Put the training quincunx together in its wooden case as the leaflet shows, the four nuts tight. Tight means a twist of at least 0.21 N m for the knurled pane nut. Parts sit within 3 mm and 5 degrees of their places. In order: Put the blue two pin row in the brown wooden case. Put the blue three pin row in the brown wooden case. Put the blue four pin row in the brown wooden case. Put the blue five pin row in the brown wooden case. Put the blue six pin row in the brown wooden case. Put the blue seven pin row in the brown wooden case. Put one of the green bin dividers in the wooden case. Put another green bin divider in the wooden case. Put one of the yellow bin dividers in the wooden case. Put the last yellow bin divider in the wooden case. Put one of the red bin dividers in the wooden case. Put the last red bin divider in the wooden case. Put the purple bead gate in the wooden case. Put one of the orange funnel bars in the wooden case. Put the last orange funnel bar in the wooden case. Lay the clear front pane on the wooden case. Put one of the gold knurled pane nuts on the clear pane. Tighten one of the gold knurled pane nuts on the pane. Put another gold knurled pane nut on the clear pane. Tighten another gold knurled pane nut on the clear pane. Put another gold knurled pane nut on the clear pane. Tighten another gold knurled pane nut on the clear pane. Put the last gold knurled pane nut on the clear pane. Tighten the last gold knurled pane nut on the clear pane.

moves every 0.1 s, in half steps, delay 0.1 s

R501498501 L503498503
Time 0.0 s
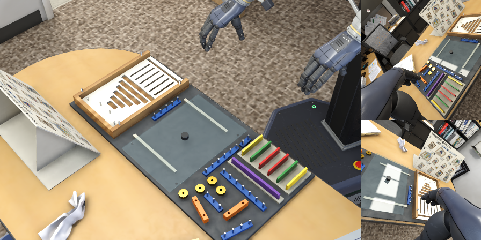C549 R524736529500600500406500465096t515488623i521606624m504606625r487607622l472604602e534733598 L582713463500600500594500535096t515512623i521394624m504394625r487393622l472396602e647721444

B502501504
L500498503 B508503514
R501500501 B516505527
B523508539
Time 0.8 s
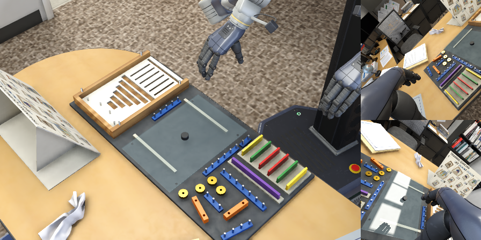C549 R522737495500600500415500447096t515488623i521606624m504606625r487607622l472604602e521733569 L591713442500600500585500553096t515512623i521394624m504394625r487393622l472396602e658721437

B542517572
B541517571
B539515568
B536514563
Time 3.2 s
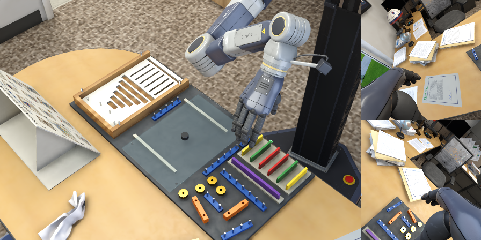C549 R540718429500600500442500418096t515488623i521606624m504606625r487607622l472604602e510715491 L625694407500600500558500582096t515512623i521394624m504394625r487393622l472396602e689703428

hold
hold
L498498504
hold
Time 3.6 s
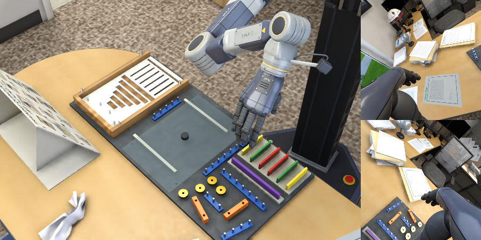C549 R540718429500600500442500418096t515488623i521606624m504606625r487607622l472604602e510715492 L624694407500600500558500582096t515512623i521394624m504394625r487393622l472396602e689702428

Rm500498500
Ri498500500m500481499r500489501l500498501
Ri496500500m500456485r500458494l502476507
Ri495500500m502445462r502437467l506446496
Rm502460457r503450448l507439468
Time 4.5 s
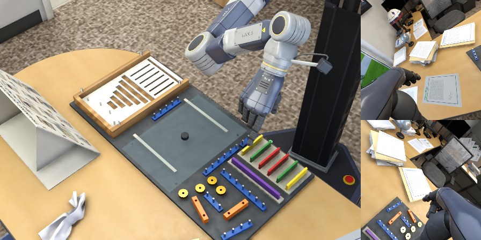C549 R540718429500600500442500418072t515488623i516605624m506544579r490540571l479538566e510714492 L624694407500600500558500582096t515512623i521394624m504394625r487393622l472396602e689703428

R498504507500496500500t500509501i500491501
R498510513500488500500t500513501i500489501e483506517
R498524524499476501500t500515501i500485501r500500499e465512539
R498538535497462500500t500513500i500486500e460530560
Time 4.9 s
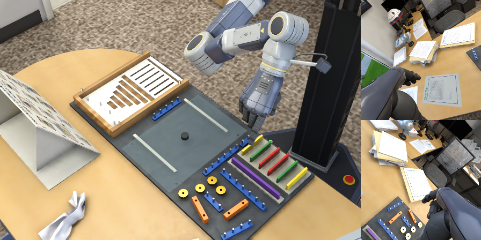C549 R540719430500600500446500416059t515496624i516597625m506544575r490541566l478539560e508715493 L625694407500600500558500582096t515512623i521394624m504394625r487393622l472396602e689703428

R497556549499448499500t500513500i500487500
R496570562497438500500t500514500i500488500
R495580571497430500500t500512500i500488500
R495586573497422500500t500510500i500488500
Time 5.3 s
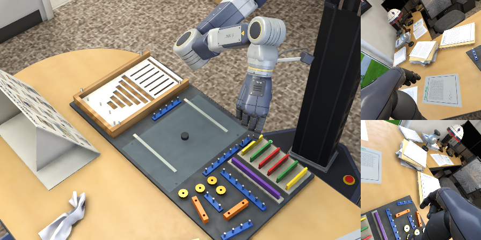C549 R539731440499600499481499402034t515513624i516580625m506544575r490540566l478539560e501727512 L624694407500600501558500582096t515512623i521394624m504394625r487393622l472396602e689703428

R495588576497416500500t500509500i500488500e522572639
R495588576497414497500t500509500i500489500e532554624
R494588572497414497500t500510500i500495500e537540600
R494588569497414497500t500506500i500495500e531526573
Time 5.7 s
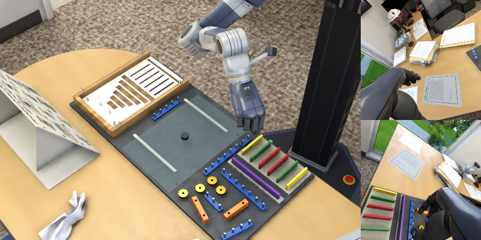C549 R539751456502600497542496409014t515525625i516565626m506544575r490540566l478539560e505743541 L624694407500600500558500582096t515512623i521394624m504394625r487393622l472396602e689703428

R496582562497418497500t500509497i501489497m500500499r500500499l500501499e515510541
R495572549499422499500t500502500i500498500m500500499r499500500
R493560537501428499500t500509497i501492497m500500499r500500499
R497546525501438499500t502518494i503485493m500500497r500500497l501500498
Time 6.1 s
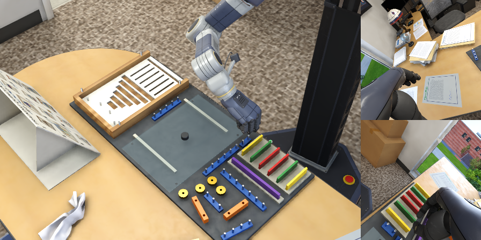C549 R538767468506600495583493445001t515534623i516556624m506544574r490540566l478539559e509747552 L624694407500600500558500582096t515512623i521394624m504394625r487393622l472396602e689703428

R498532516500452497500t500501500i500499500m500500501r501500500l501499500
R497522508500464500500t501504499i501496499m500500499r500500499l500500499
R498514504500478500500t499494502i498508503m500500502r500500502l500500502
R500506503500490500500t499494502
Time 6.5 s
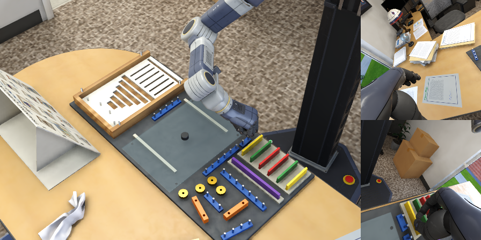C549 R538777472509600499599491487000t516539622i517553623m506544573r491540565l479539558e505744547 L624694407500600500558500582096t515512623i521394624m504394625r487393622l472396602e689703428

R500502503
Rt500497501
hold
Ri500501500
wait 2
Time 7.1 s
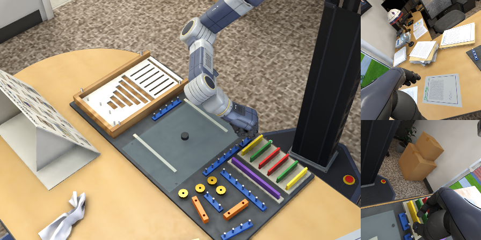C549 R537778472509600499599491492003t515533624i516559625m506544574r490540566l479539560e505743546 L624694407500600500558500582096t515512623i521394624m504394625r487393622l472396602e689703428

hold
R501498504
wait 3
R499508501
R499516501
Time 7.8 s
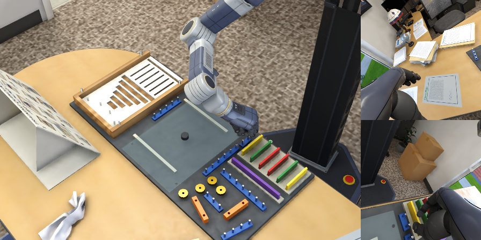C549 R538778473509600499599491492003t515533624i516560625m506544574r490540566l479539560e505743546 L624694407500600500558500582096t515512623i521394624m504394625r487393622l472396602e689703428

R497524503500502500500
R497532503
R499532501e504502504
R500526503t500504500i500497500
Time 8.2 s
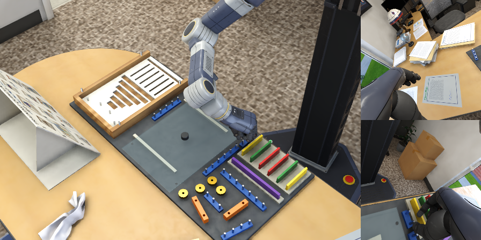C549 R537783473509600499599491491003t515533624i516560625m506544574r490540566l479539560e507745547 L624694407500600500558500582096t515512623i521394624m504394625r487393622l472396602e689703428

R500518503t500505500i500496500
R499512501t500505500i500496500
R499506501t500505500i500496500
Rt500501500i500499500
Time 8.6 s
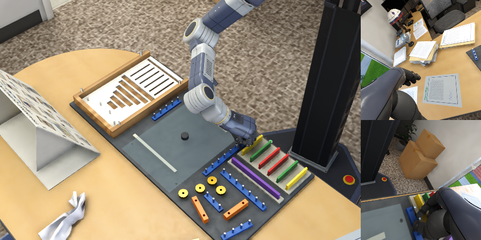C549 R537788473509600499599491491000t515537624i516557625m506544574r490540566l479539560e507745547 L624694407500600500558500582096t515512623i521394624m504394625r487393622l472396602e689703428

Rt501504498i501495498m500500499r500500499l500500499
Rt500507497i501493497m500500497r500500497l500500497
Rl501500497
Rt500508498m500500497r500500497
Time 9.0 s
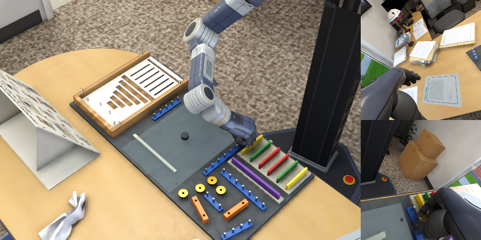C549 R537788473509600499599491491000t515538624i516555625m506544573r490540565l479539559e508745547 L624694407500600500558500582096t515512623i521394624m504394625r487393622l472396602e689703428

R501496501t501507498m500500497r500500497l501501498
R501488501m500500497l500500498
R500478503m500500497r500500497l500500498
R500460503m500500497r500500497l500500498
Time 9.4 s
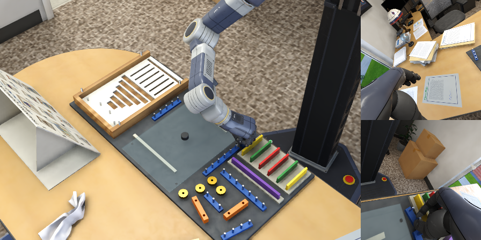C549 R537787473509600499599491491000t515539624i516555625m506544569r490540561l479540556e507745547 L624694407500600500558500582096t515512623i521394624m504394625r487393622l472396602e689703428

R499446501
R491440505500502500500m500500497r500501498l500501498
R481442509
R464452518500508500500e481482515
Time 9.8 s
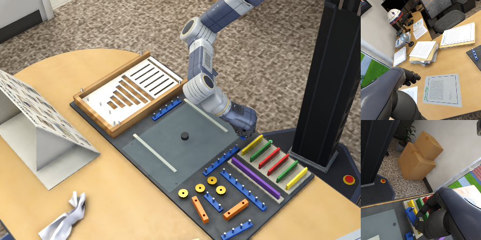C549 R536776473508600499599492490000t515539624i516555625m506544566r491540559l479540553e505743547 L624694407500600500558500582096t515512623i521394624m504394625r487393622l472396602e689703428

R444466528501516499500r499501499e486484532 L500498503
R421480536501522499500e497492547
R404492544500526500500e503494552
R394498548500532500500e506494555
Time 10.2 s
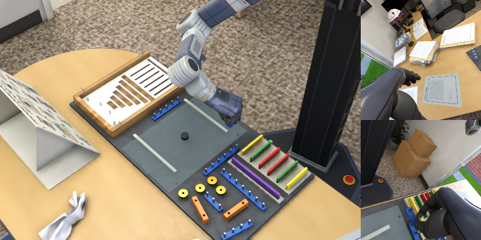C549 R524768478509600498597491479000t515539624i516555625m506544565r490542557l479541552e502740553 L624694407500600500558500582096t515512623i521394624m504394625r487393622l472396602e689702428

R390498550500538500500e507492551
R390498550500542500500e509492547
R390500550501546501500e506490541
R391500548501548501500e506490536
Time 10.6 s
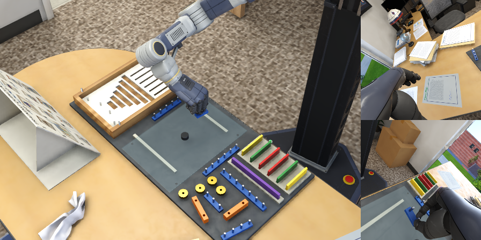C549 R500768489508600495587490453000t515539624i516555625m506544565r490542557l478541552e504739565 L624694407500600500558500582096t515512623i521394624m504394625r487393622l472396602e689702428

R391500548501550501500e504490530
R390500550501552501500e501488527
R391500548500552500500e498486521
R391498548499552501500e495484515
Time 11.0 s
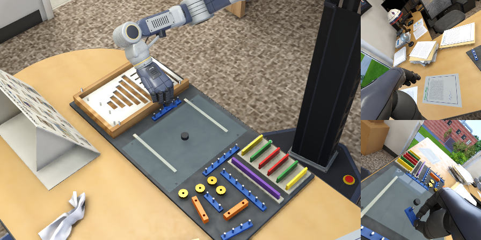C549 R475768499506600493563491423000t515539624i516555625m506544565r490542557l478541552e505736572 L624694407500600500558500582096t515512623i521394624m504394625r487393622l472396602e689703428

R393498550500550503500e491482511
R394500548501548501500e484478507
R397500546501546501500e479476501
R406504540501542501500e483480497
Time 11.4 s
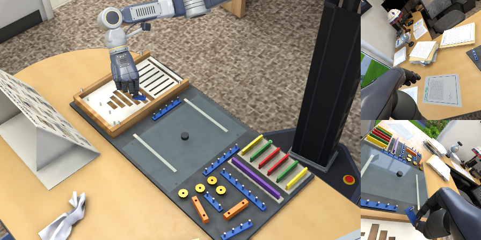C549 R450768510504600491529491405000t515539624i516555625m506544565r490542557l478541552e503732575 L624694407500600500558500582096t515512623i521394624m504394625r487393622l472396602e689703428

R421508533500538503500e487486495
R443514524500534503500t502507498r500501500e496496498
R463518516501528501500
R481520509501520501500
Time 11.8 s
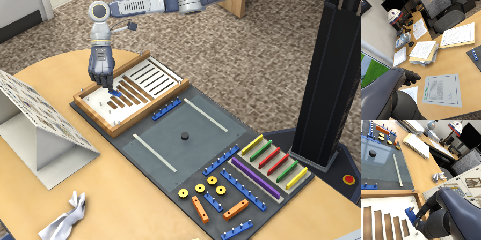C549 R432770518501600491499491400000t515539624i516555625m506544565r490542557l478541552e500729574 L624694407500600500558500582096t515512623i521394624m504394625r487393622l472396602e689703428

R494516503500514503500
R500510500499508501500
R500506500500504500500
hold
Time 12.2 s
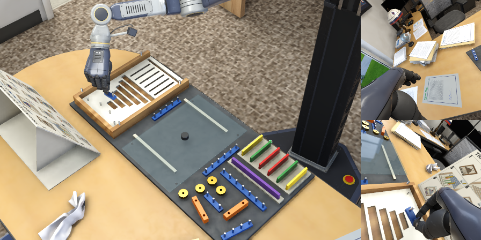C549 R429774519499600491488491401000t515539624i516555625m506544565r490542557l478541552e501731574 L624694407500600500558500582096t515512623i521394624m504394625r487393622l472396602e689702428

hold
R503498500
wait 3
R503498500
hold
R503498500
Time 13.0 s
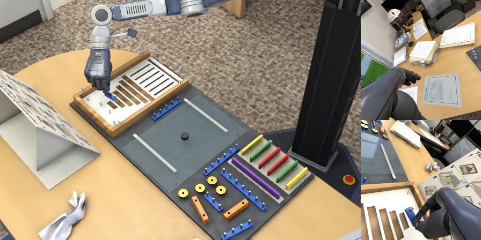C549 R429775519499600491487491401000t515539624i516555625m506544565r490542557l478541552e501731574 L624694407500600500558500582096t515512623i521394624m504394625r487393622l472396602e689702428

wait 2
R501498501500500503500
R503498500498502507500
R504500502497504511500
R506500503495506515500
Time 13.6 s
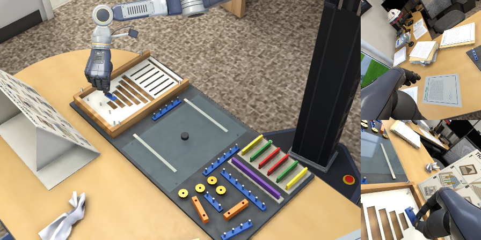C549 R429775519497600491487491401000t515539624i516555625m506544565r490542557l478541552e503732575 L624694407500600500558500582096t515512623i521394624m504394625r487393622l472396602e689702428

R507502504494510520500
R508502503492512524500
R508502503494510525500
R508504503494510525500
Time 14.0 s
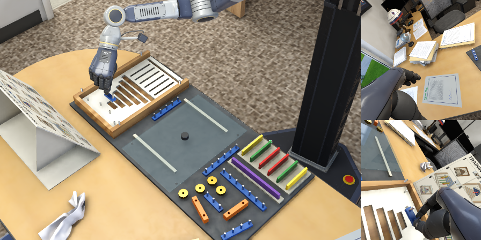C549 R430775519482597487482484403000t515539624i516555625m506544565r490542557l478541552e512740577 L624694407500600500558500582096t515512623i521394624m504394625r487393622l472396602e689702428

R507504502494510520500
R504506502495508515500
R504516502498504510500e526514498
R506528503498502504500
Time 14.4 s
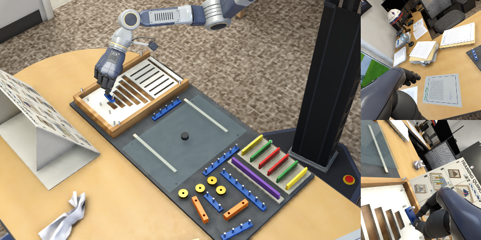C549 R430776519467593485478477405000t515539624i516555625m506544565r490542557l478541552e522747577 L624694407500600500558500582096t515512623i521394624m504394625r487393622l472396602e689702428

R503526503
R501518501
R501510501
R501506501
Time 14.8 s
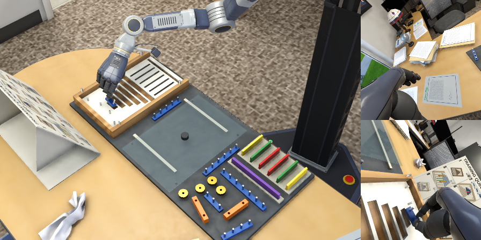C549 R431781519463592485477476406000t515539624i516555625m506544565r490542557l478541552e525749576 L624694407500600500558500582096t515512623i521394624m504394625r487393622l472396602e689702428

R501506501
hold
R503502503500496500500
R504500504500492500500
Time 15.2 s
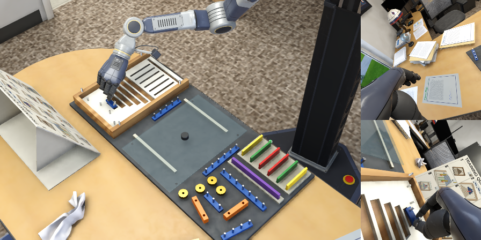C549 R431783519464592485477476406000t515539624i516555625m506544565r490542557l478541552e525749575 L624694407500600500558500582096t515512623i521394624m504394625r487393622l472396602e689702428

R504500502503492497500
R501498499507492493500
R500498497513494488500
R496498496516496485500
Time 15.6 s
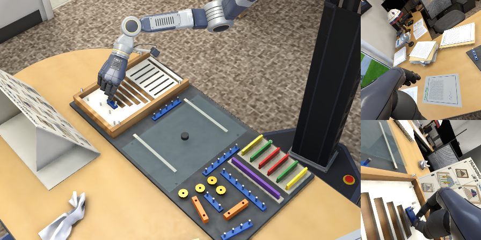C549 R431783519467593485483479404000t515539624i516555625m506544565r490542557l478541552e522747576 L624694407500600500558500582096t515512623i521394624m504394625r487393622l472396602e689702428

R496498493517498481500
R496498493519500479500
R496500496519500482500
R496500496516500482500
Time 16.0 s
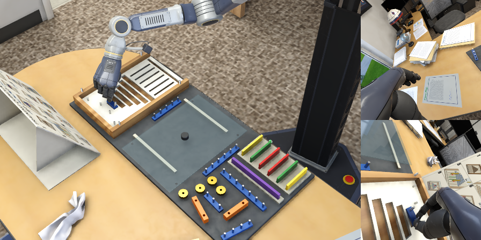C549 R431783518481598498482494402000t515539624i516555625m506544565r490542557l478541552e512740576 L624694407500600500558500582096t515512623i521394624m504394625r487393622l472396602e689703428

R497502497509502483500
R499504499502502484500
R497504500495500486500
R497506503489502486500e483486491
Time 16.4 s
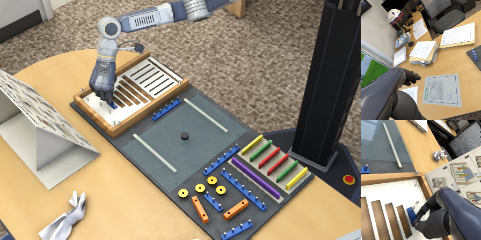C549 R430784518494600506482504402000t515538624i516555625m506544565r490542557l478541552e505735573 L624694407500600500558500582096t515512623i521394624m504394625r487393622l472396602e689703428

R497508506489504488500
R497508506489502491500
R500504503492500494500
R501500501
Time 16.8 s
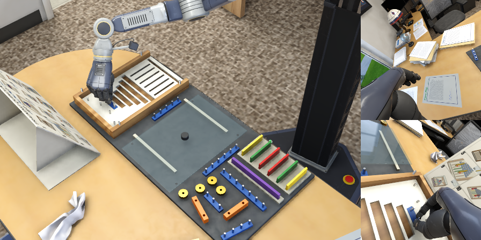C549 R429786519503600498480498402000t515538624i516555625m506544565r490542557l478541552e502733571 L624694407500600500558500582096t515512623i521394624m504394625r487393622l472396602e689702428

hold
hold
Rt501504499i500497499
R503496500t500499500i500499500
Rt500498500i500502500
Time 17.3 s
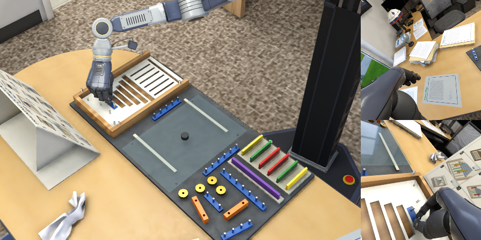C549 R429786519504600496480497402000t515538624i516555625m506544565r490542557l478541552e502733571 L624694407500600500558500582096t515512623i521394624m504394625r487393622l472396602e689702428

R501496501t500498500i500503500
hold
R501494501i499501500
R501486501t500499500i499501500m500500502r500500502l500499502
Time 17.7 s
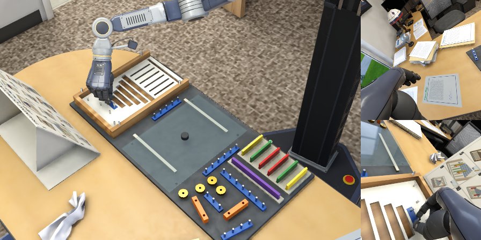C549 R430786518504600496480497402000t515536624i516558625m506544565r490542557l478541552e502733571 L624694407500600500558500582096t515512623i521394624m504394625r487393622l472396602e689702428

R501476501t500498500i499502500m500500504r500500504l501498503
R503460497r500500504l500499505
R509450492500502500500r500498506
R522452476500504500500i500501500m500500502r500498504l500500503
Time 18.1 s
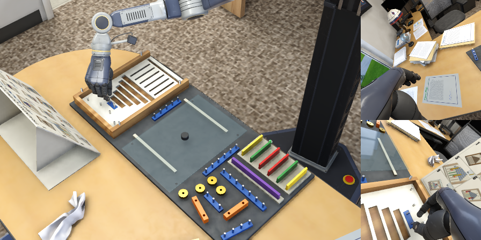C549 R430779518504600496480497402003t515534624i516560625m506544568r490542562l478539556e501732572 L624694407500600500558500582096t515512623i521394624m504394625r487393622l472396602e689702428

R536462460499506501500m500500502r500499503e514510512
R554478440499508501500m500500502l501500502e524522508
R567488425500510500500m500500502r500500501e528530498
R573494417500512500500m500500502e529534489
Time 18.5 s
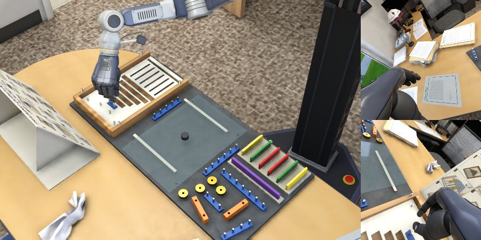C549 R439772507503600496475497403003t515534624i516560625m506544571r490541565l479539559e505734575 L624694407500600500558500582096t515512623i521394624m504394625r487393622l472396602e689702428

R579498411499514501500m500500502e527536485
R579498409499516501500m500500502e525534479
R579498409499518501500e520530472
R580498410499520501500m500500502e518528466
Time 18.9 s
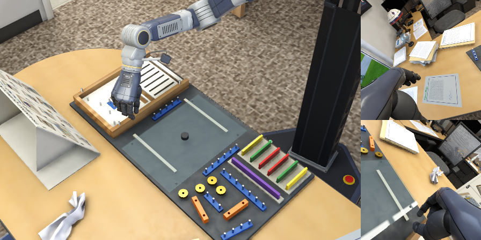C549 R454772490502600495466496406003t515534624i516560625m507544573r490540566l479539560e511742571 L624694407500600500558500582096t515512623i521394624m504394625r487393622l472396602e689703428

R580500410499520501500e514526459
R579500411499520501500e507522452
R577498410499520501500e503518445
R577498410497522503500e497512436
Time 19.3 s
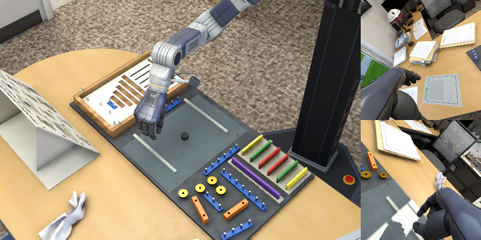C549 R473772467499600495450495413003t515534624i516560625m507544575r490540566l479539560e514748562 L624694407500600500558500582096t515512623i521394624m504394625r487393622l472396602e689702428

R580500410497522503500e493506429
R579500411499522501500e488500420
R579500411499520501500e488492412
R576498411500518503500e490486405
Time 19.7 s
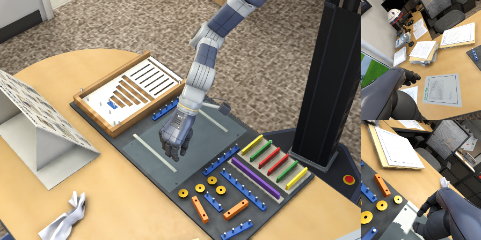C549 R489772449497600494438494422003t515534624i516560625m507544575r490540566l479539560e512749547 L624694407500600500558500582096t515512623i521394624m504394625r487393622l472396602e689702428

R573498414500518503500e494480401
R568504424499518501500e502480410
R558508436499516501500e510482424
R542514454499512501500e513488444
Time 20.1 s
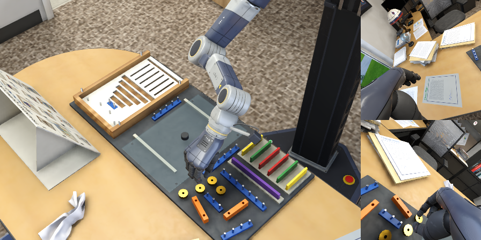C549 R507773428495600495427492432003t515534624i516560625m507544575r490540566l479539560e511745526 L624694407500600500558500582096t515512623i521394624m504394625r487393622l472396602e689702428

R528520471499510501500
R514520486499508501500
R506516494
R501510499499502499500
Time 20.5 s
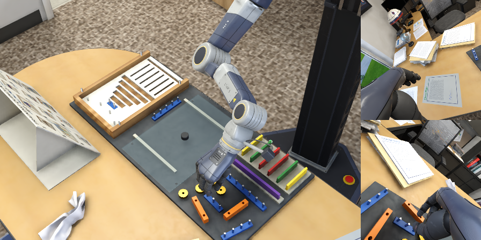C549 R512777422493600495422491438003t515534624i516560625m507544575r490540566l479539560e514744516 L625694407500600500558500582096t515512623i521394624m504394625r487393622l472396602e689702428

R501504501
hold
hold
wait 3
R497500506
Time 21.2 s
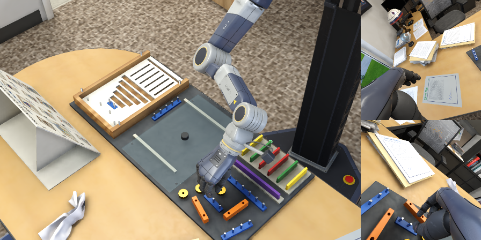C549 R512778421494600495422492438003t515534624i516560625m507544575r490540566l479539560e515744516 L624694407500600500558500582096t515512623i521394624m504394625r487393622l472396602e689702428

hold
hold
hold
R500506503
R500516503
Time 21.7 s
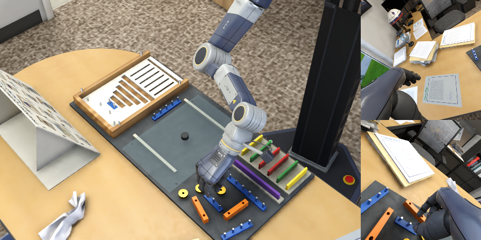C549 R512778422494600495422492438003t515534624i516560625m507544575r490540566l479539560e515744517 L624694407500600500558500582096t515512623i521394624m504394625r487393622l472396602e689702428

R500524503
R499528501
R500530503
R500526503t500504500i500497500
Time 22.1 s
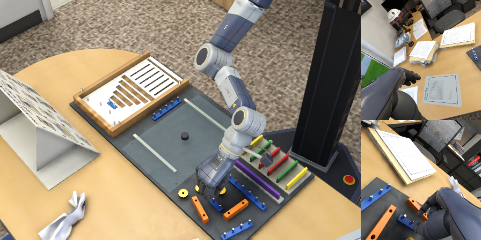C549 R512783422494600495422492438003t515534624i516560625m507544575r490540566l479539560e516745518 L624694407500600500558500582096t515512623i521394624m504394625r487393622l472396602e689702428

R500518503t500505500i500496500
R500510503t500505500
R500506503t500505500i500496500
Rt500500499i500496500
